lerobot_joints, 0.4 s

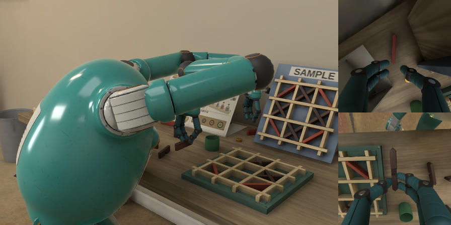R joints 130 30 -80 121 101 -81 -10, 293 58 887, 1 -1 -100, -60 80 -1, 6, tips 0 -12 145, 12 11 146, -12 11 146. L joints 109 64 -78 61 -84 88 -64, 644 333 864, 0 1 -100, 7 -100 -1, 23, tips 0 21 145, 12 -19 147, -12 -19 147. Torso joints 379. Base. Camera 16 -1073 1320, 17 94 -28, 98 -18 0
{"right_j1.pos": 129.6, "right_j2.pos": 30.2, "right_j3.pos": -79.9, "right_j4.pos": 120.8, "right_j5.pos": 100.9, "right_j6.pos": -81.2, "right_j7.pos": -9.5, "right_grip.pos": 5, "right_thumb_x.pos": 0.0, "right_thumb_y.pos": -11.6, "right_thumb_z.pos": 144.5, "right_index_x.pos": 11.5, "right_index_y.pos": 11.2, "right_index_z.pos": 146.3, "right_middle_x.pos": -11.5, "right_middle_y.pos": 11.2, "right_middle_z.pos": 146.2, "left_j1.pos": 109.0, "left_j2.pos": 63.5, "left_j3.pos": -77.9, "left_j4.pos": 60.6, "left_j5.pos": -83.5, "left_j6.pos": 88.4, "left_j7.pos": -64.2, "left_grip.pos": 18, "left_thumb_x.pos": 0.0, "left_thumb_y.pos": 20.8, "left_thumb_z.pos": 145.4, "left_index_x.pos": 11.5, "left_index_y.pos": -19.4, "left_index_z.pos": 146.6, "left_middle_x.pos": -11.5, "left_middle_y.pos": -19.3, "left_middle_z.pos": 146.6, "t1.pos": 379.0, "forward.pos": 0.0, "left.pos": 0.0, "turn_left.pos": 0.0}

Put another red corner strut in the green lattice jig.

{"right_j1.pos": 129.5, "right_j2.pos": 30.3, "right_j3.pos": -79.9, "right_j4.pos": 120.7, "right_j5.pos": 101.0, "right_j6.pos": -81.2, "right_j7.pos": -9.7, "right_grip.pos": 0, "right_thumb_x.pos": 0.0, "right_thumb_y.pos": 12.4, "right_thumb_z.pos": 130.9, "right_index_x.pos": 11.5, "right_index_y.pos": -8.1, "right_index_z.pos": 137.1, "right_middle_x.pos": -11.5, "right_middle_y.pos": -8.1, "right_middle_z.pos": 137.1, "left_j1.pos": 108.2, "left_j2.pos": 63.1, "left_j3.pos": -78.0, "left_j4.pos": 59.9, "left_j5.pos": -83.7, "left_j6.pos": 87.6, "left_j7.pos": -64.7, "left_grip.pos": 18, "left_thumb_x.pos": 0.0, "left_thumb_y.pos": 20.9, "left_thumb_z.pos": 145.3, "left_index_x.pos": 11.5, "left_index_y.pos": -19.6, "left_index_z.pos": 146.6, "left_middle_x.pos": -11.5, "left_middle_y.pos": -19.4, "left_middle_z.pos": 146.6, "t1.pos": 379.0, "forward.pos": 0.0, "left.pos": 0.0, "turn_left.pos": 0.0}
